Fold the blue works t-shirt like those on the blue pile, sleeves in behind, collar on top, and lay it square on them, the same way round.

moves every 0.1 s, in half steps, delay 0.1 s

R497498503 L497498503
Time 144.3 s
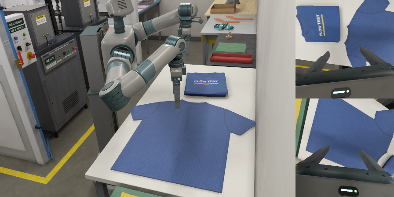C529 R524655526500600500503500600128e461618480 L548640627500600500497500400128e561592709

R497494503 L497494503
R497482503e500482500 L497482503e500486497
R498464501e500466500 L498466501e502470499
R498446501e503448500 L498450501e500454497
R497436503e503442500 L497438503e500446497
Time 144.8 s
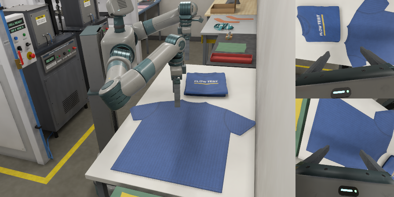C529 R525651526500600500503500600128e461613480 L548636627500600500497500400128e561588709

R497436503e503440500 L498436504e499444498
R498440504e503444500 L498440504e500446497
R498446501e500446500 L497446503e502448499
R498444501e500444500 L497444503e500448497
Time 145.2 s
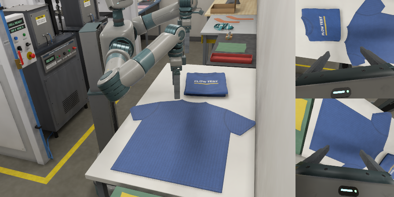C529 R524639526500600500503500600128e461604480 L548624628500600500497500400128e561578709

R498444501e500446500 L497446503e500450497
R497446503e501448502 L497448503e500452497
R497452503e500452500 L497452503e500454497
R497460503e500456500 L498460501e503460497
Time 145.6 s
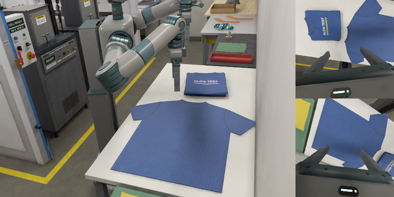C529 R524631526500600500503500600128e461594480 L548616627500600500497500400128e561569709

R498474504e500468500 L498474501e504472499
hold
R497496503
hold
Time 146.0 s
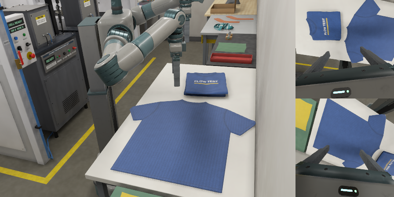C529 R524627526500600500503500600128e461591480 L548612627500600500497500400128e561565709

hold
hold
hold
B498497498
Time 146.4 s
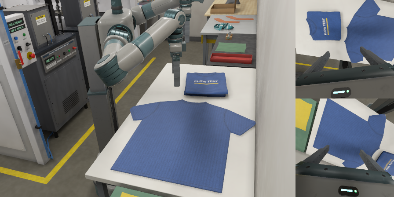C529 R524627526500600500503500600128e461591480 L548612627500600500497500400128e561565709

B492491494
B485484489
B477476484
B471468479
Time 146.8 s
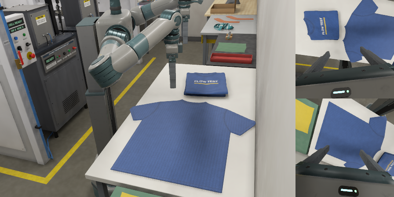C529 R516627518500600500506500600128e449592474 L542612619499600500494500400128e557565699

B465462475
B460458472
B456454469
B454451467
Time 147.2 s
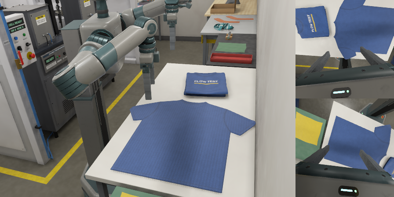C529 R487627495500600500514500599128e418591456 L522612593500600500486500401128e543565672

B452450466
B452450466
B453451467
B456454469
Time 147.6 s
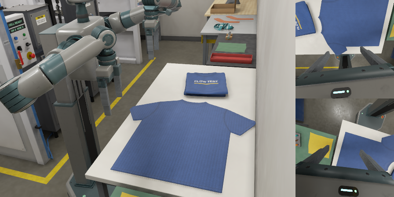C529 R446627468500600500525500597128e379591439 L491612562500600500475500403128e524565642

B460458471
R502496506 B465463474
B471468478
B477475483
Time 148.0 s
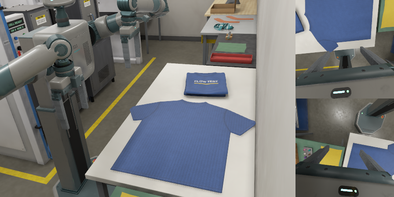C529 R418627454500600500531500595128e347590429 L470612544500600500468500405128e508565621

B484483488
B491491494
hold
hold
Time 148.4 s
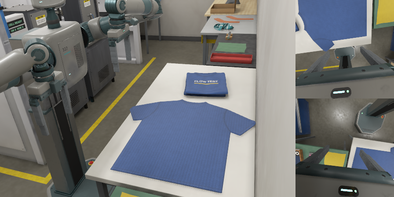C529 R412627451500600500533500594128e338590426 L465612540500600500467500406128e503565615

hold
hold
hold
hold
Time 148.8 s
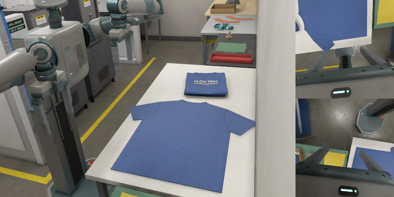C529 R412627451500600500533500594128e337591427 L466612540500600500467500406128e503565614

hold
hold
hold
hold
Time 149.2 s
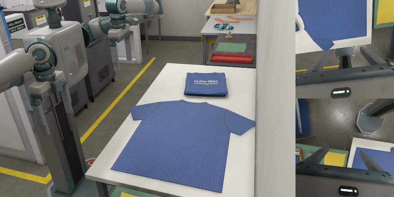C529 R413627451500600500533500594128e338591427 L466612540500600500467500406128e503565614

L497498503
hold
R498500504500502500496 L498500504500498500496
R505510509500508500500 L500514516500492500500e502490517
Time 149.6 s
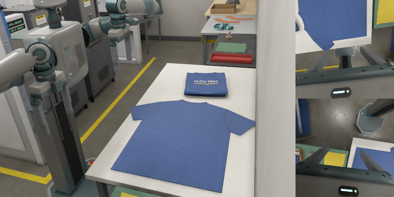C529 R412627451500600500533500594125e337591427 L466612540500600500467500406125e503565614

R515524514500514500495 L502530527500484500495e505486533
R519534518500520500500 L503542537500480500500e509492540
R521538518500524500496 L504546541500478500496
R523540520500526500500e516496494 L504550544500474500500
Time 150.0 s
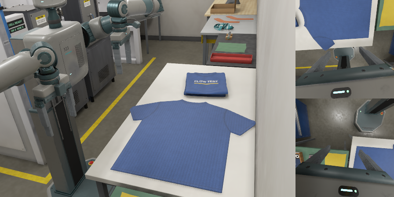C529 R415633453499600500543500590116e339589426 L466619545500600500477500403116e504564620

R524544519499528498494e520498496 L504552544500472500494
R527550522499530498500e524496495 L504558547500470500500
R530554525499534498494e529494493 L505562551500468500494
R531554526500534500500 L506568556500466500500
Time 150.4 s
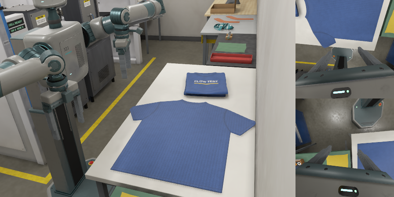C529 R420641456499600500558501581104e343588426 L467629553500600500495500400104e507568628

R533558529502536499493 L507572560500464500493
R536564529502538499500 L507578563498462501500
R536566529500540497492 L507580566500460500492
R539570530499542498500e557496492 L505584570500458500500
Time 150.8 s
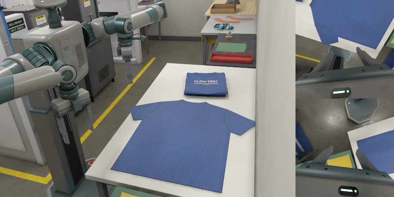C529 R426653461499600500576501566089e350585424 L469643563500600500518500402089e510576638

R540572531499544498492e566502493 L507586571500456500492
R542574533502546499500e570502495 L507590571500456500500
R542574533500546497493 L508590573500454500493
R542574533500544497500 L508590573500454500500
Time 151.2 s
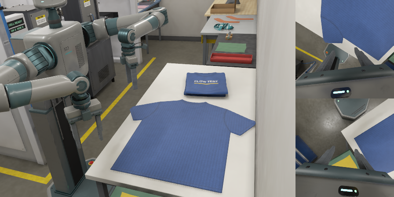C529 R434666466499600500591501542074e362585424 L470659575500600500544500410074e511586649

R539574532499544498493 L508590573500454500493e498560574
R540572531502544499500 L507588571500456500500
R539570530502544499493 L507584568500458500493
R536566529500540497500 L507580566500460500500
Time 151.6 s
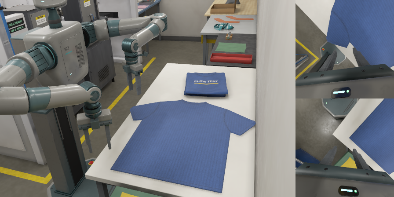C529 R441679471499600500599501517060e375586424 L472674587500600500567500426060e510597662

R535564528499538498495 L506576561500462500495
R532560528499536498500 L506572559500464500500
R531556526500534500495 L506568556499466498495
R528550523502532499500 L505564551499468498500
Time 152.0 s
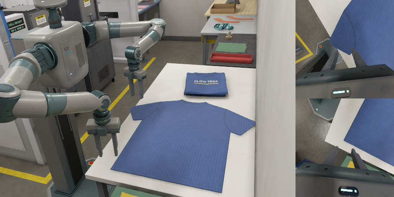C529 R447691476499600500600501494050e388590425 L473688597500600500582500442050e507607674

R527546522500530497496 L504558547502470499496e479540552
R524544519500528497500 L504554544502472499500e480532547
R523542517499524498496 L504550541500474500496e479524543
R522540516500524500500 L502548538500476500500e479528543
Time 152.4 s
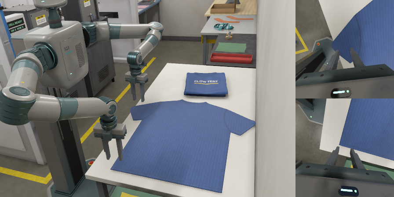C529 R452699479500600500597500477042e396594427 L474698605500600500591500458042e503614683

R520534517500522500500 L503542534500478500500e480524541
R515522511 L501528526
R505510506 L501514513
hold
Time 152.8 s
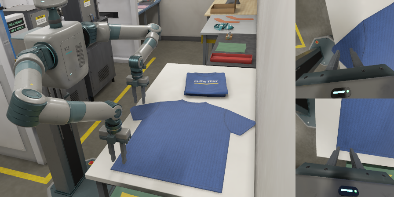C529 R455704481499600500595500467042e401597429 L475704610500600500594500467042e500617688

hold
hold
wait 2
R497496503 L498498501
L498496501
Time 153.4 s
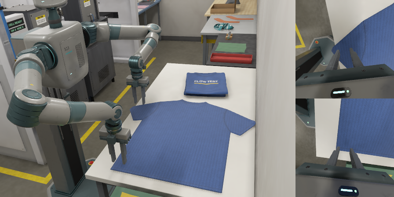C529 R455704481500600500595500467042e401597429 L475704610500600500594500467042e500617688

hold
hold
hold
L497500503
R496502501 L497504503
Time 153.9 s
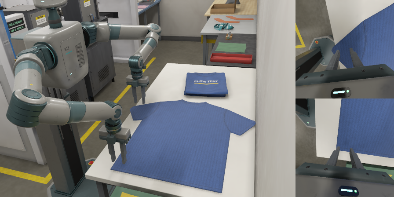C529 R455704481500600500595500467042e400597429 L475704610500600500594500467042e500617688

R493506501 L496508501
R490510501 L496510501
R492510499 L496510501
R492510499 L494510502
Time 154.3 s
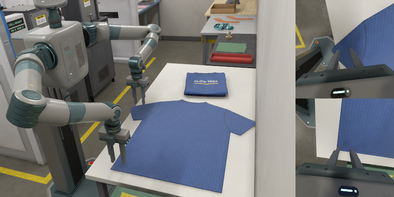C529 R454705481500600500595500467042e400598429 L474705610500600500594500467042e500618688

R493510501 L494512502
R493510501 L495512504
R493512501 L497512503
R494512500 L498512501
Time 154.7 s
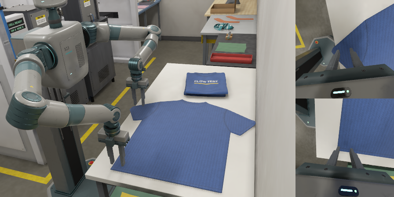C529 R453707481500600500595500467042e400599428 L474707610500600500594500467042e499620688

R494512500 L497512500
R496512501 L496512501
R496512501 L497512503
R497512503 L497512503
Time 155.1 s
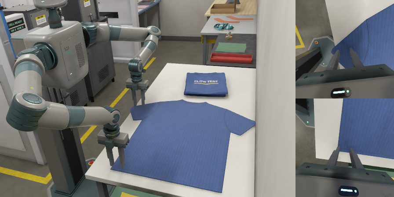C529 R452710481500600500595500467042e400600429 L473710610500600500594500467042e499621688

R498512501 L498512501
R498512501 L498514501
R500512500 L498514501
R498512501 L498514501
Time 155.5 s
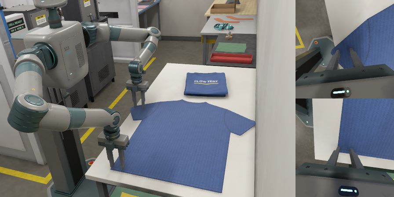C529 R452712481500600500595500467042e400602429 L474712610500600500594500467042e499623688

R498512501 L498512501
R498512501 L498512501
R498498501 L498498501
hold
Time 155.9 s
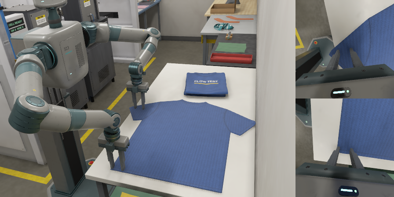C529 R452713481500600500595500467042e401602429 L473713611500600500594500467042e498624688

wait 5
L498502501
R498502501
hold
R498502501500502500490 L498502501499500498490
